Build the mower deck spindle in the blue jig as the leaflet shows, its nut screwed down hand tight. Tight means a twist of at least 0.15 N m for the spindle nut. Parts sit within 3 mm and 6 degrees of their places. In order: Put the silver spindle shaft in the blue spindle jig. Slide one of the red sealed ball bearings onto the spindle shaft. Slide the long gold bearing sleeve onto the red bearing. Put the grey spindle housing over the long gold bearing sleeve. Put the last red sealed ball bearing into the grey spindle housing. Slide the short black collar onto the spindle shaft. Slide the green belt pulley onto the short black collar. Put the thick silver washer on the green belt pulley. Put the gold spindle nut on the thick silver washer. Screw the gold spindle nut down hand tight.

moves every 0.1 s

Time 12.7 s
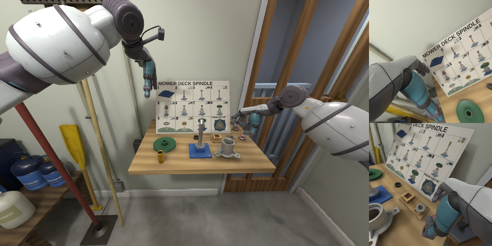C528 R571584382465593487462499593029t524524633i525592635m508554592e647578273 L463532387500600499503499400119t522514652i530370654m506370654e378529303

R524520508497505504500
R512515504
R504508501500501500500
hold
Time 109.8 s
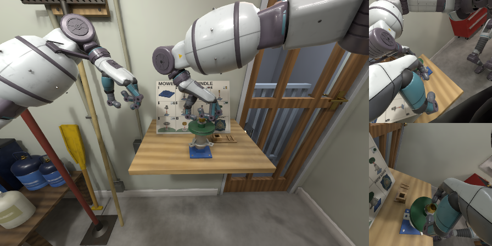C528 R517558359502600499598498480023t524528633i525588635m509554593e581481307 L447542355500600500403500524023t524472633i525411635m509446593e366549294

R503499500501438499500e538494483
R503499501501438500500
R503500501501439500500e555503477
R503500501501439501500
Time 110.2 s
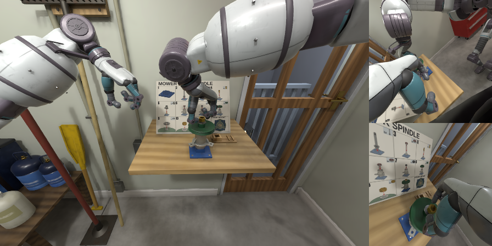C528 R517558359503600501578498562023t524528633i525588635m509554593e599481300 L447542355500600500403500524023t524472633i525411635m509446593e365549294

R502500501501439501500t500502500i500499500e566521474
R502500502501441501500t500503500
R502500502501444501500i500498500e559533475
R501500502500449502500t500501500e553545482
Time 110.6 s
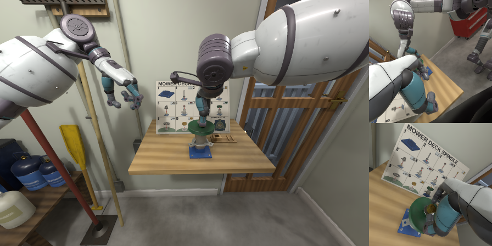C528 R517558360502600502507498600020t524530633i525587635m509554593e622490290 L447542355500600500403500524023t524472633i525411635m509446593e365549294

R500500502500455502500t500499500
R501501503500468502500t500502499i500497499m500500499
R501500502501484502500t500502500i500497500m500500501
Rt500504500i501496500
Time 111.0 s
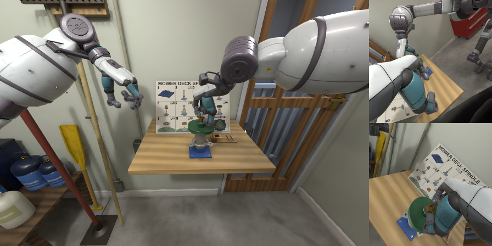C528 R517557360500600503462497593018t524532633i526584634m509554592e633502287 L447542355500600500403500524023t524472633i525411635m509446593e365549294

Rt500503501i500496501m500500501
Rt500503501i501496501
Rt500502500i500496500
Rt500503500i501495500
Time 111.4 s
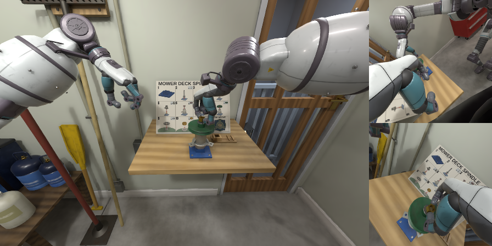C528 R517557360499600503462497592012t524535634i526580635m509554593e634503286 L447542355500600500403500524023t524472633i525411635m509446593e365549294

Rt500501500i501495500
Rt500498500i501495500
Rt500501499i500499499m500500499
Rt500505497i500496497m500500496
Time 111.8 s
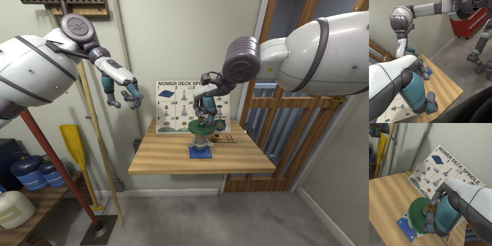C528 R517557360499600503462497592011t525535633i527576635m509554593e634503286 L447542355500600500403500524023t524472633i525411635m509446593e365549294

Rt501510496i501494496
R500500499499510500500i501493497m500500496e496508508
R500500498499527500500t500509497i501492497m500500496e489515519
R499500498500541500500m500500496
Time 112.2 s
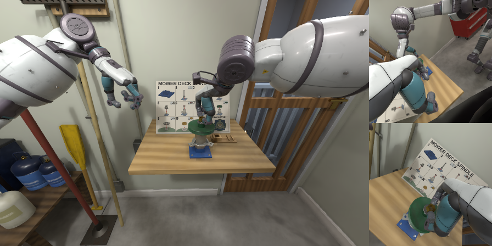C528 R518557360499600502478498597008t524537632i526576635m509554588e632506290 L447541355500600500403500524023t524472633i525411635m509446593e365549295

R498500497500549499500m500500496
R498500497500554499500m500500496
R497500497500558498500m500500496
R497500498500560498500e436472528
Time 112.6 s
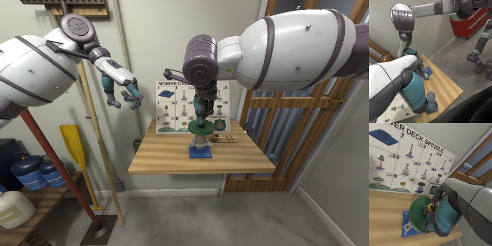C528 R518558359499600502558499582008t523537633i526576635m509555582e615499301 L447542355500600500403500524023t524472633i525411635m509446593e365549295

R497500498499560498500t502508498m500500496e435472523
R497500498499559498500e439468514
R497500499499560498500e441471510
R497500500499561498500t503508497m500501499e445475507
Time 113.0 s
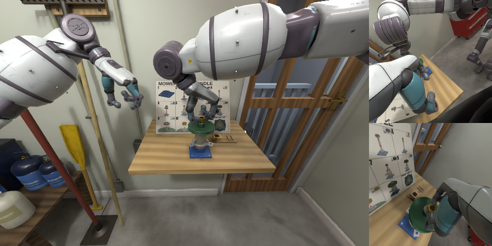C528 R517558359501600501599499511008t523537633i526576635m509555579e592488308 L447542355500600500403500524023t524472633i525411635m509446593e366549295

R497500501499562498500e452481505
R497500501499562499500e463488504
R498500502499561500500e478498505
R499500502499559500500
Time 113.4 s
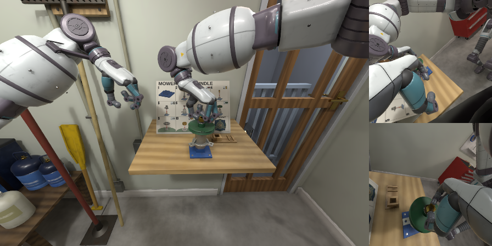C528 R516558359502600500573499432008t524537633i526576635m509556578e578483309 L447542355500600500403500524023t524472633i525411635m509446593e366549295

R499500502498553500500e499506504
R499500502498542501500t501505498i501494498
R500499501499524501500t500501500i500499500
Rt500499500i500501500
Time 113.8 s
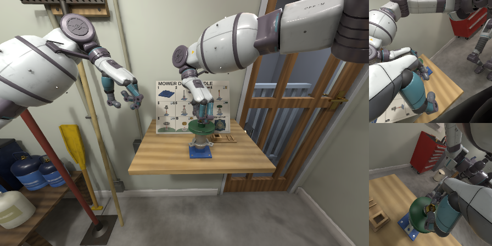C528 R516558359501600498532497405009t524536633i526577635m509556578e579485310 L447542355500600500403500524023t524472633i525411635m509446593e365549294

hold
Rt501499500
Ri500501500
Rt500496500i499503500
Rt500491501i499509499m500499505
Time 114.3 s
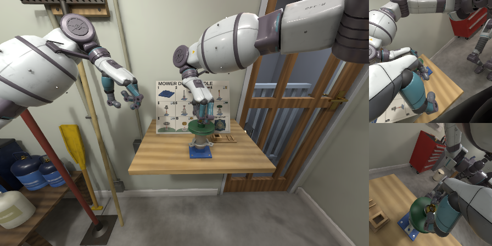C528 R516558359501600498532497405014t524533633i526580635m509556579e579485310 L447542355500600500403500524023t524472633i525411635m509446593e365549294

Rt500491500i499510499m500500507
Rt500496500i499507500m500500507
Rm500500508
Rm500500507
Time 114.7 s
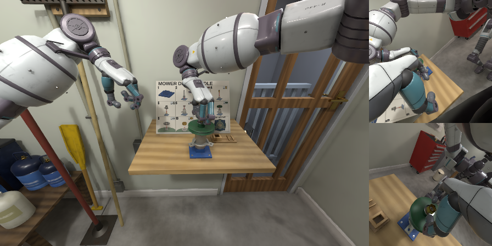C528 R516558359501600497532497405024t524527633i525588635m509555587e579485310 L447542355500600500403500524023t524472633i525411635m509446593e365549294

Rt500501500m500499506
hold
hold
R500500500500483500500
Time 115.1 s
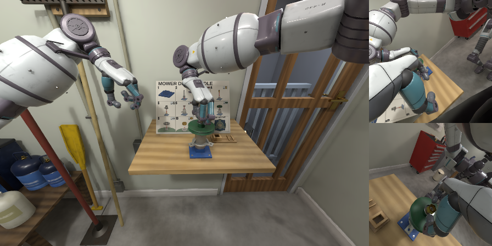C528 R516558359501600498533497406023t524528633i525588635m509554593e579485310 L447542355500600500403500524023t524472633i525411635m509446593e365549294

R500500499500465500500e492497500
R500501498500450499500
R500500498501443499500e499491495
R501499498501439499500
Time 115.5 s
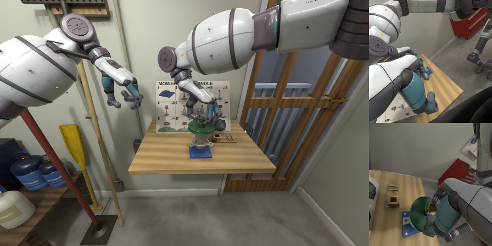C528 R516558359501600498581498442023t524528633i525588635m509554593e578483309 L447542355500600500403500524023t524472633i525411635m509446593e366549294

R502498499501438499500e518488488
R503499499501438499500
R503500500501439500500e538493482
R503500501501439500500
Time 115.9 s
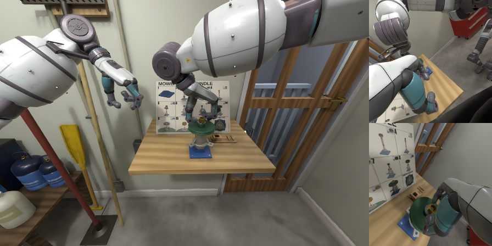C528 R517558359502600500597498524023t524528633i525588635m509554593e589480304 L447542355500600500403500524023t524472633i525411635m509446593e365549294

R502499501501438500500e555504477
R502499501501438501500
R502499502501439501500t500502500i500498500e567520473
R502500502501441501500t500503500i500499500
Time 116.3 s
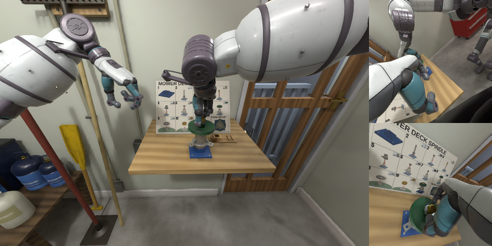C528 R517558360502600501535498594022t524529633i525588635m509554593e611485295 L447541355500600500403500524023t524472633i525411635m509446593e365549294

R502500502501444502500i500498499m500500499
R501500502500449502500t500501500i500498500m500501500e553546483
R501500502500455502500t500499500i500499500
R501500502501468502500t500502499i500497499m500500499
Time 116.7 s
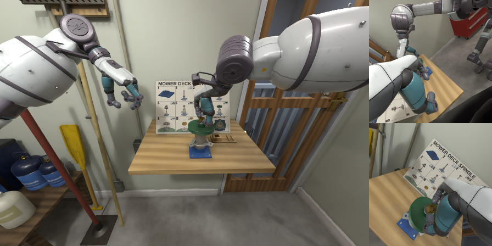C528 R517558360501600502469498595020t524530633i525586635m509555593e630500288 L447542355500600500403500524023t524472633i525411635m509446593e365549294

R500500502501484502500t500502500i500498500m500500501
Rt500504500i500496500
R499500500t500504500i500496501m500500501
Rt500503500i500496501
